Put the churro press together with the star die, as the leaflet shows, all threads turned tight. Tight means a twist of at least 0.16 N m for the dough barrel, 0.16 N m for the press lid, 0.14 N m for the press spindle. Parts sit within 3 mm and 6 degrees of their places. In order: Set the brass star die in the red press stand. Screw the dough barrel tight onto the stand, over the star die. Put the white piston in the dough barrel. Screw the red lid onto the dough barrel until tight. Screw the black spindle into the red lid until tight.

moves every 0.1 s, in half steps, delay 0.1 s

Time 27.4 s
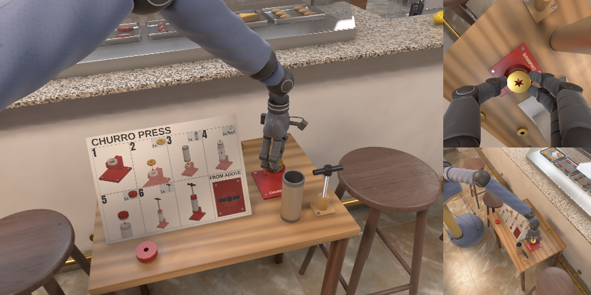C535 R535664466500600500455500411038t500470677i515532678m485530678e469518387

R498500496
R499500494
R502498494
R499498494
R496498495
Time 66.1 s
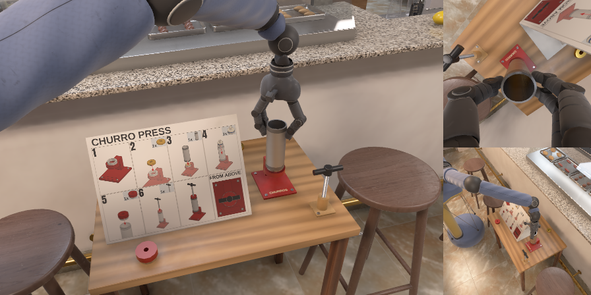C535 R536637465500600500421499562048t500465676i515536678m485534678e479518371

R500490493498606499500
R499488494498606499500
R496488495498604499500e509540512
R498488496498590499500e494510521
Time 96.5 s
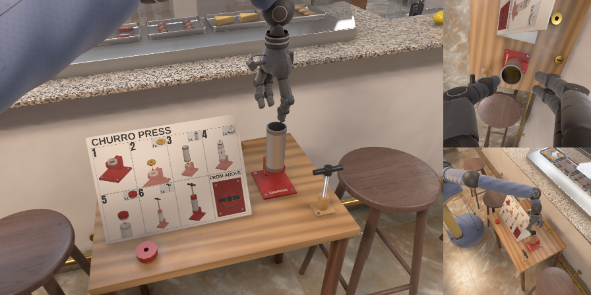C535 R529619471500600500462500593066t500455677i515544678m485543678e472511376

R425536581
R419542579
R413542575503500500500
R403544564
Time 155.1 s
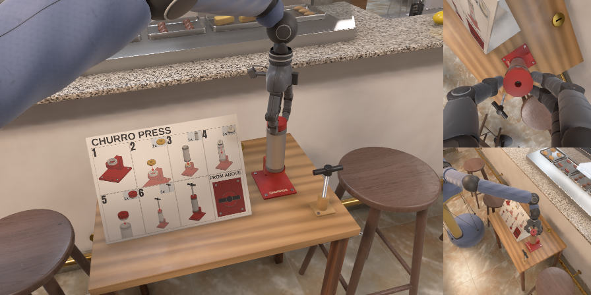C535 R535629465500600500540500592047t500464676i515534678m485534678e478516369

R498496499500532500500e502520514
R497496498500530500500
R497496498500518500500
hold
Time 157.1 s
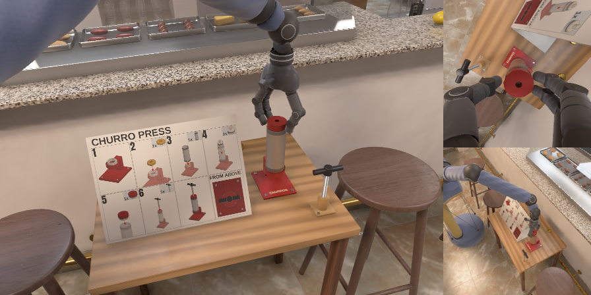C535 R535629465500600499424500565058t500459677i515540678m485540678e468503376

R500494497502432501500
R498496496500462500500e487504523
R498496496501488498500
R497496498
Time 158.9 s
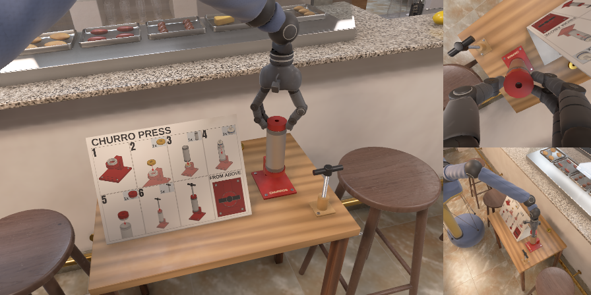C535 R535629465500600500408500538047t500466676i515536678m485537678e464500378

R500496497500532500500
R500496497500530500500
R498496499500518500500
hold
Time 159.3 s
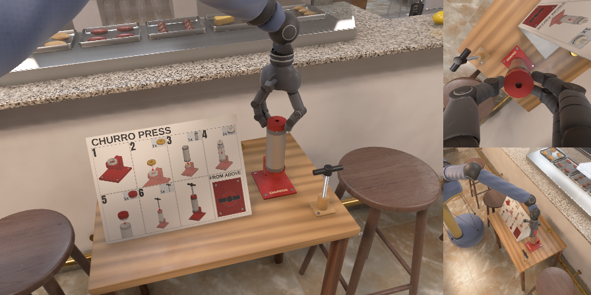C535 R535629465500600500419500558047t500467676i515536678m485537678e467502376

hold
R500494497501522498500
R500496497500542497500
R500496497500550500500
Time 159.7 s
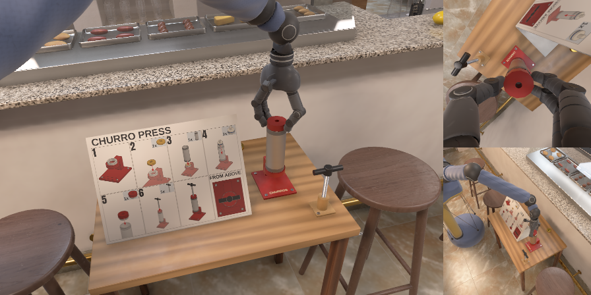C535 R535629465500600500427500569047t500467676i515536678m485537678e469503375

R498496499500552500500
R498496499500552500500
R498496499498552499500e510530510
R500496497498552499500
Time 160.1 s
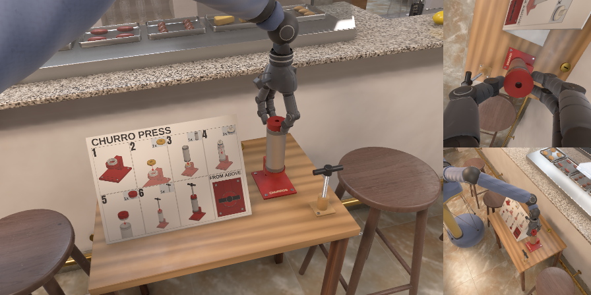C535 R535629465500600500454500589047t500466677i515536678m485537678e472506373

R498496499500552500500
R500496497500552500500
R500496497498552499500
R498496499498554499500
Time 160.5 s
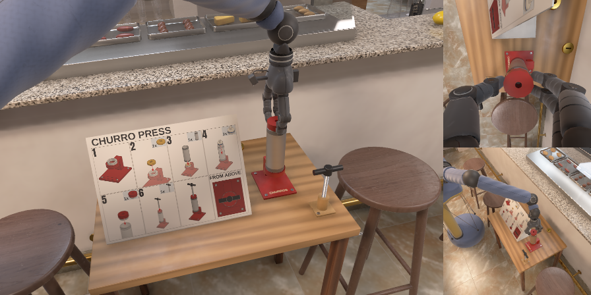C535 R535629465500600500491500600047t500466677i515536678m485536678e475510371

R498494499500554500500
R500496497500552500500e508530509
R500496497498552499500
R500494497500552497500
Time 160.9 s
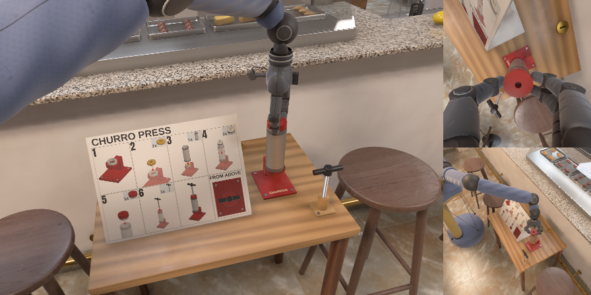C535 R535629465500600500530500596047t500466677i515536678m485536678e478515369

R501496498501552498500
R500496497500552500500
R500494497500548500500
R500494497500530500500
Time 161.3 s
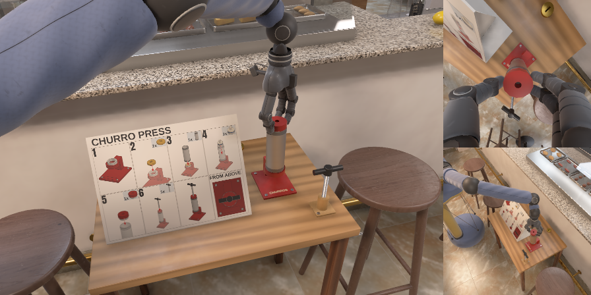C535 R535629465500600500563500577047t500466677i515535678m485536678e480519368

R500494497500512500500m500494499
hold
R498496496500498500500
hold
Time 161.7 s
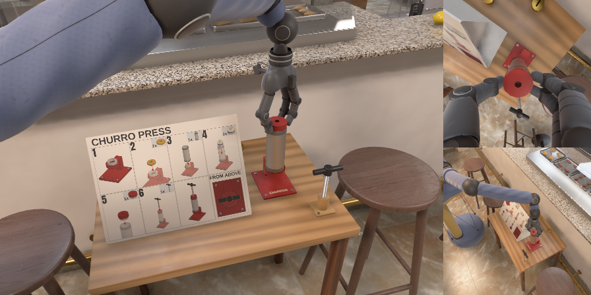C535 R535629465500600500573500568046t500466677i515535678m485535678e481521368

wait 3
Rt500508498i500494499m500496500
R498496496500496500500t500501500i500499500m500499500
R498496496500492500500t500499500i500501500m500501500
R498496496500488500500t500498500i500502500m500503500
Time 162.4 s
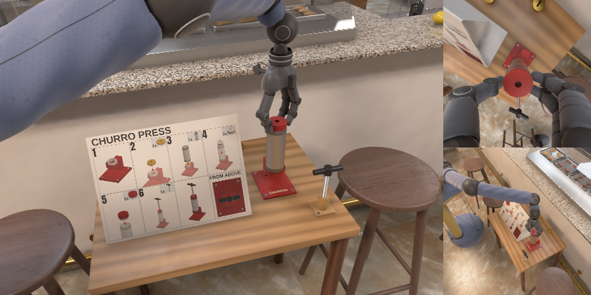C535 R535629465500600500572500570048t500465677i515536678m485535678e481521368

R498496496500476500500t500497500i500504500m500504500
R498496496500462500500t500494500i500505500m500505500
R497496498501440498500t500495500m500503500
R497494498503422500500i500501500
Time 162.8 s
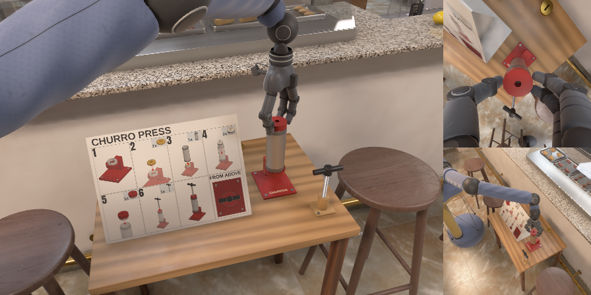C535 R535629465500600500558500581055t500461677i515539678m485538678e480519369

R498494496502414501500
R499496494500414500500t500500499i500499500e473476529
R498496496500422500500
R498494496502434501500
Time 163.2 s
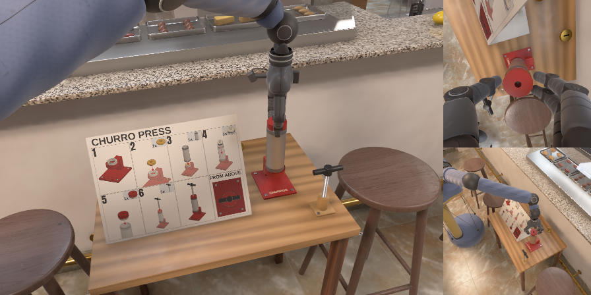C535 R535629465500600500501500600060t500458677i515541678m485540678e475512371

R500494497503462500500
R500496497501486498500
R498496496500498500500
hold
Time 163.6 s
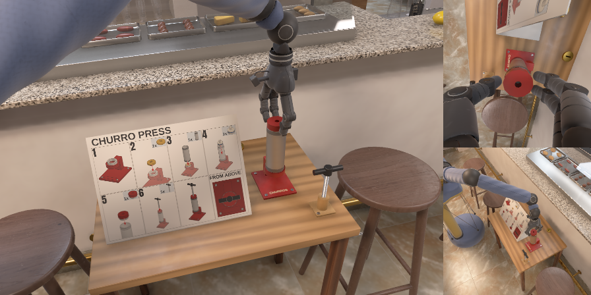C535 R535629465500600500469500595059t500458676i515540678m485540678e473508372

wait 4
R498496496
hold
hold
Rt500504500i500496500m500496500
Ri500495500
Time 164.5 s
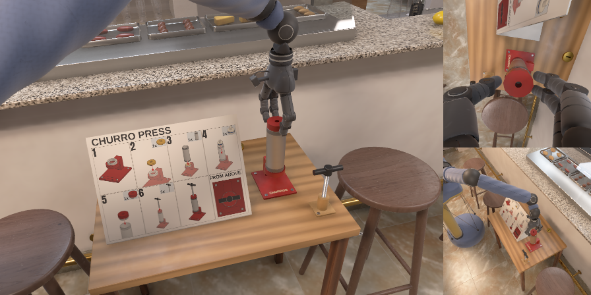C535 R535629465500600500470500595059t500458676i515540678m485540678e473508372

Rt500504500i500495500m500495500
Rt500504500i500495500m500495500
Rt500504500i500495500m500501500
Rt500504500i500501500m500501500
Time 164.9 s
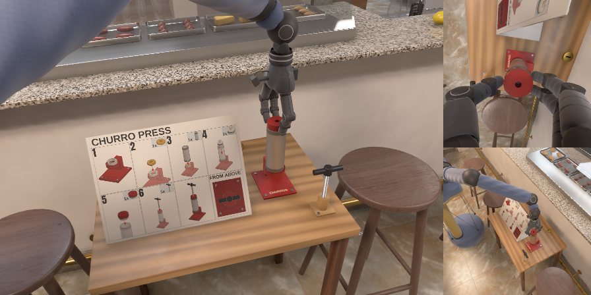C535 R535629465500600500470500595050t500463676i515536678m485536678e473508372

Rt500501500i500498500m500498500
Rt500505499i500494499m500493499
R498496496t500509498i500490498m500490498
Rt500511497i500490497m500490498
R498496496500502500500t500511497i500489497m500490498
R498494496500514500500i500490498
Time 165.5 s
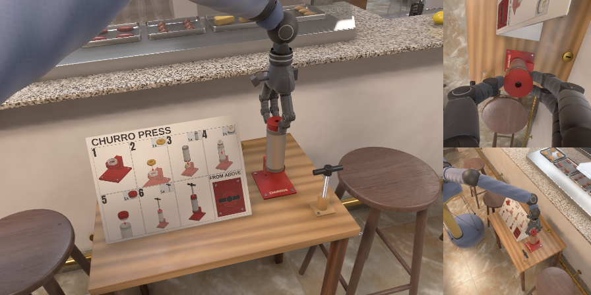C535 R535629465500600500470500595047t500465676i515534678m485535678e473508372

R498494496500524500500m500490498
R498494496500530500500
R498494496500532500500
R498496496500532500500
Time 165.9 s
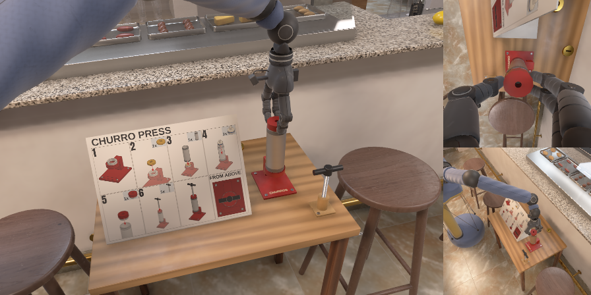C535 R535629465500600500484500599046t500466676i515534678m485535678e474510371

R498496496500530500500
R498494496500520500500
hold
R498494496500504497500
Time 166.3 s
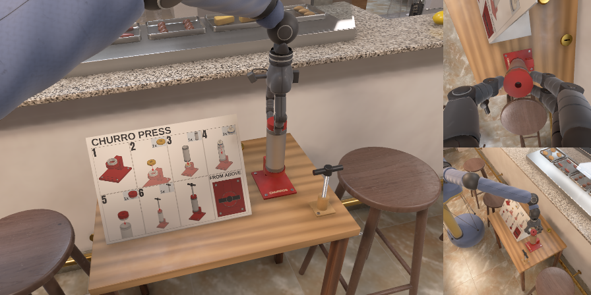C535 R535629465499600500503500600046t500466676i515533678m485535678e476512370

hold
R498494496500502500500
hold
hold
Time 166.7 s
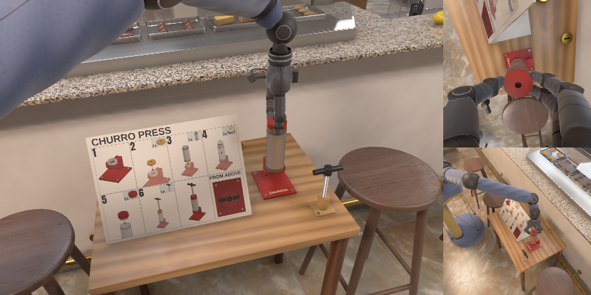C535 R535629465500600500504500600046t500466676i515533678m485536678e476512370

R499492494t500508498i500493498m500492498
R501490496t500503500i500498500m500497500
R501484496t500499500i500501500m500501500
R500474497501498498500t500498500i500502500m500502500
R499456494501486498500t500497500i500503500m500503500
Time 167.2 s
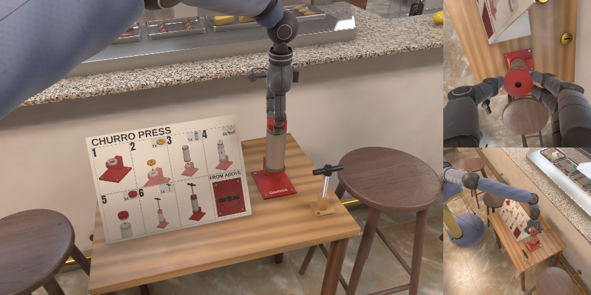C535 R535628465500600500504500600049t500464676i515536678m485537678e476511370

R500442493500470500500t500496500i500503500m500504500e473472522
R511444486500440500500t500492500i500508500m500506500e466464525
R522460474500414500500t500493500e467464520
R531480466502400501500t500495500i500505500
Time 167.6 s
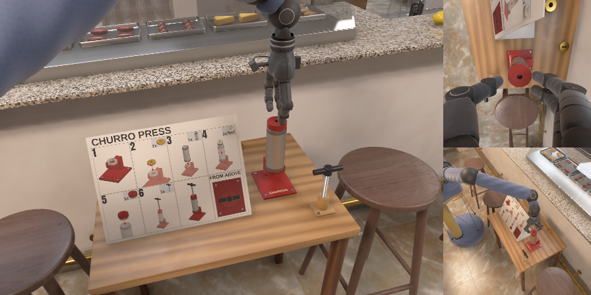C535 R537618463500600500471500596061t500458676i515541678m485542678e469501370

R539494459502398501500
R541502456500398500500
R540502458501400498500
R537500458503400500500
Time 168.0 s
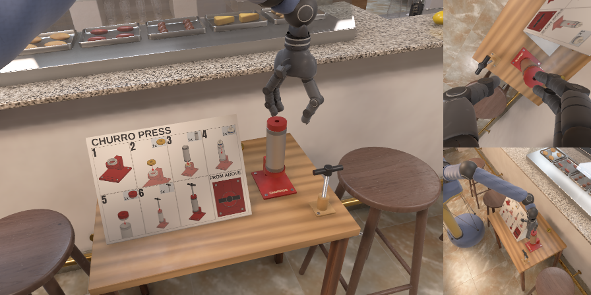C535 R544617456500600500418500557066t500455676i515544678m485544678e466497371

R538500456502398501500
R538502456502398501500
R539508459501400498500
R538514461503400500500
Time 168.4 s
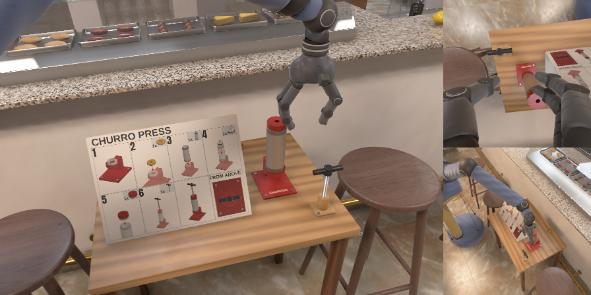C535 R553618447499600500401499485066t500455676i515544678m485544678e464494372

R536520462503398500500
R532528464503398500500
R527534468503400500500
R522540474503400500500e511548536
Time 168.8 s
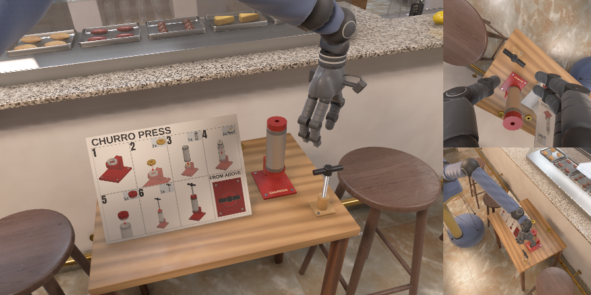C535 R561623440500600500439500421066t500455676i515544678m485544678e463496375

R517546481503400500500
R510548487503402500500
R504548491503408500500
R502538491501430498500
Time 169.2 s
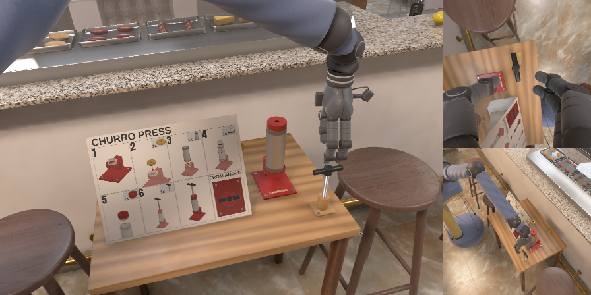C535 R565633437500600500510500400066t500455676i515544678m485544678e463503382

R499526494500456500500
R497512498502478501500
hold
hold
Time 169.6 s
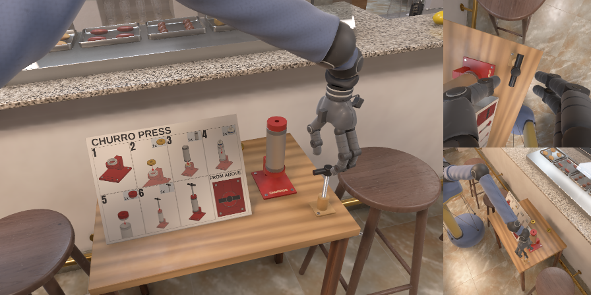C535 R565640436500600500546500411066t500455676i515544678m485544678e463508387

hold
R500510503t500508501i500491500m500491500
R502524507t500512501i500488500m500488500
R502536507t500512500i500488500m500488500
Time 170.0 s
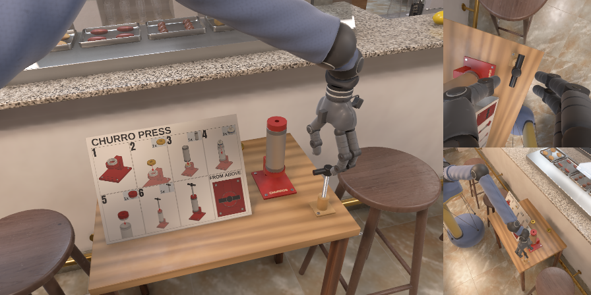C535 R565642437500600500546500411058t500459677i515540678m485540678e465511387

R500536503t500508500i500492500
R498530496t500505499i500496499m500496499
R496520495t500504500i500496500m500497500
R497506498t500503499i500497499
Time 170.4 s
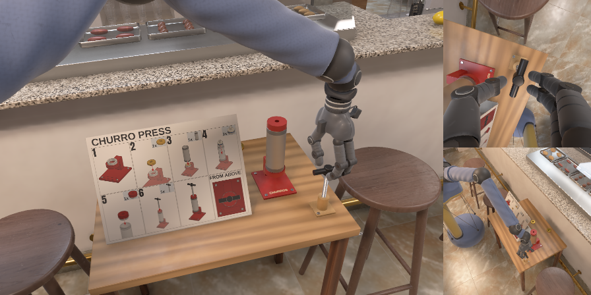C535 R566650437500600500546500411039t500469677i515531678m485531678e466515388

R498498499t500507498i500494499m500495499
Rt500501500i500499500m500499500
Rt500504499i500497499m500497499
Rt500501501i500497500m500497500
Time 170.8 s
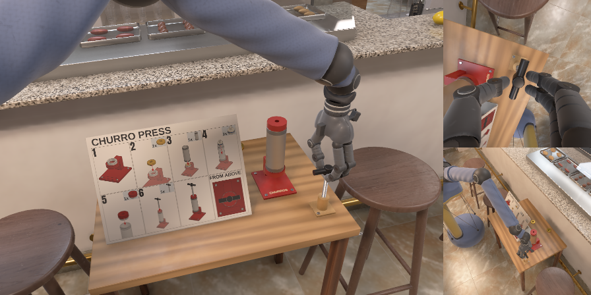C535 R566651438500600500546500411030t500474676i515526677m485527678e466515388

Rt500503501i500496501m500496501
Rt500503501i500497501m500497501
Rt500504500i500496500m500496500
Rt500505500i500495500m500494500
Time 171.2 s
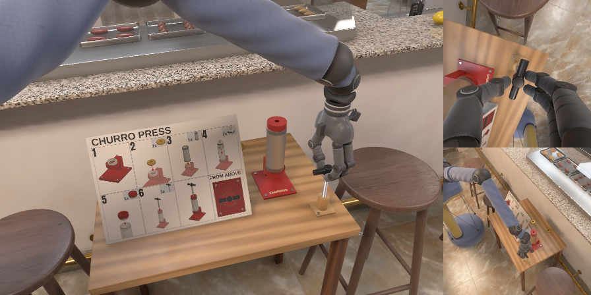C535 R566651438500600500546500411023t500477677i515523678m485524678e466515388

Rt500505500i500495500
Rt500499500i500501500m500495500
Ri500501500m500494500
Rm500494500
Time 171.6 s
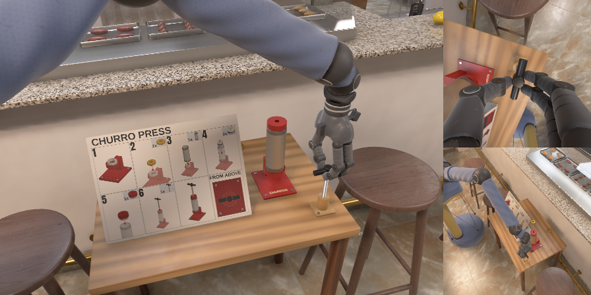C535 R566651438500600500546500411018t500479677i515522679m485517678e466515388

Rm500494500
Rm500494500
Rt500504499i500496499m500498499
Rt500508498i500493498m500496498
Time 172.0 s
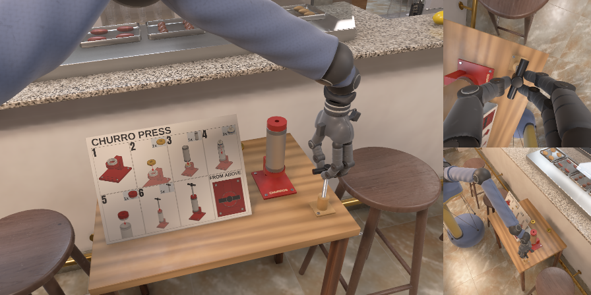C535 R566651437500600500546500411016t500478677i515522679m485512679e466515388

Rt500506498i500495498m500498498
Rt500506498i500495498m500497498
Rt500507497i500495498m500495497
Ri500494498
Rt500508497i500493498m500494498
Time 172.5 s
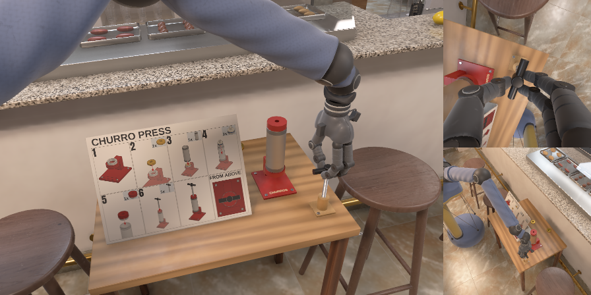C535 R566651438500600500546500411014t500480676i515520678m485512678e466515388

hold
R498492496
R498478496t500508497
R498460499t500509497i500492498m500493498
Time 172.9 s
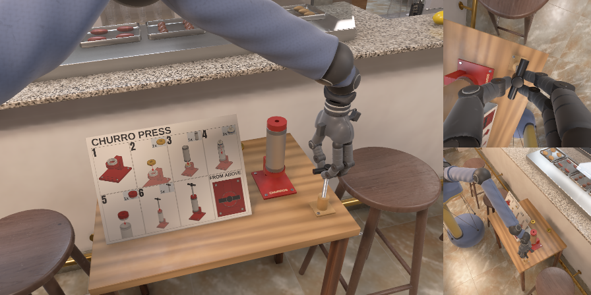C535 R566650437500600500546500411013t500480676i515520678m485512678e466515388

R498448499
R497440498i500492497m500493497
R497428498t500511496i500491497m500492497
R497410500
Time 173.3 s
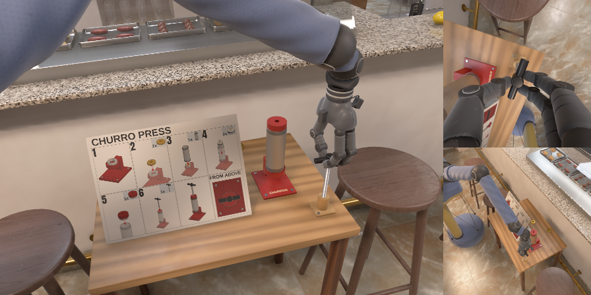C535 R566637437500600501546500411013t500480676i515520678m485511678e463507386

R494390501
R492372504500498500500
R484364511
R474368518
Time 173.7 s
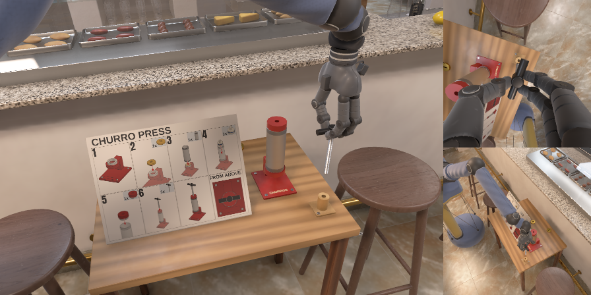C535 R564616438500600501546501411013t500480676i515520678m485511678e459498383

R459376534
R444390548499498502500
R427410563
R415430571500498500500
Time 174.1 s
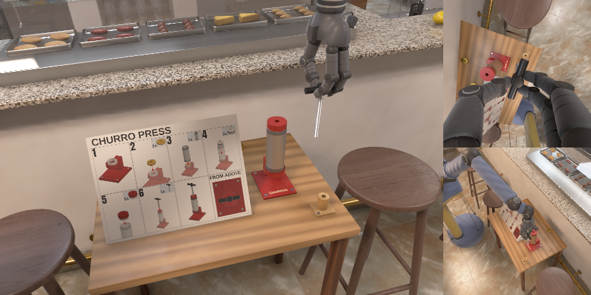C535 R555591447500600500547500412013t500480676i515520678m485511678e451486380

R413446572
R417458565
R439488547
R463518529
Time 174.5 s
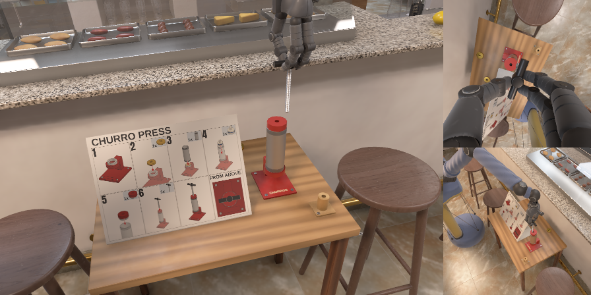C535 R537581462501600500548500412013t500480676i515520678m485511678e439478385

R483536512
R494536501
R498520496
hold
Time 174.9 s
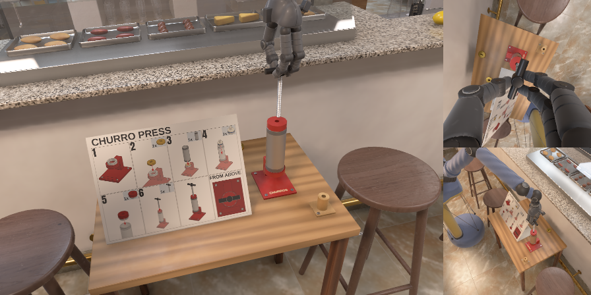C535 R534589465500600500548500412013t500480676i515520678m485511678e437479388

hold
hold
R498496496
R497498498
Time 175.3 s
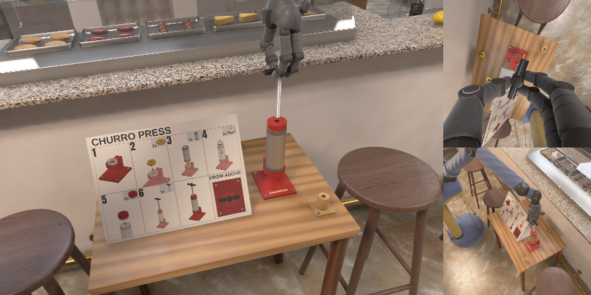C535 R533589465500600500548500412013t500480676i515520678m485511678e437479388

R496500499
R494500498
R495500496
R498502496
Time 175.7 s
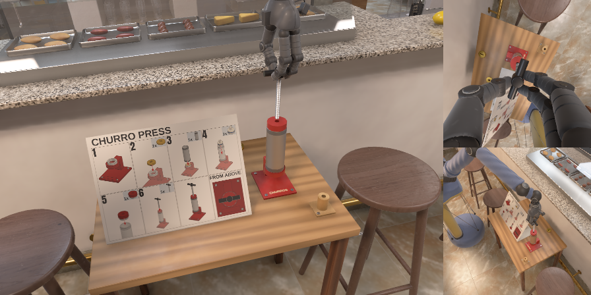C535 R533590465500600500548500412013t500480676i515520678m485511678e436479388

R500506497
R500506497
R500506497
R497504498
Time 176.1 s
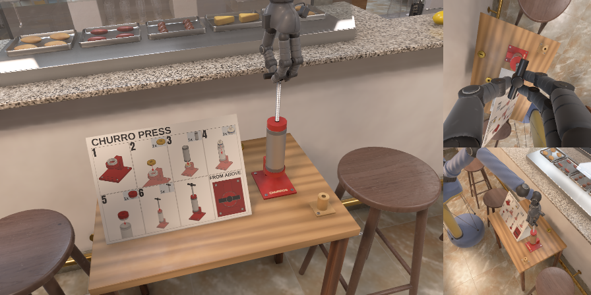C535 R533592465500600500548500412013t500480676i515520678m485511678e437480389

R498494496
R500494497
hold
hold
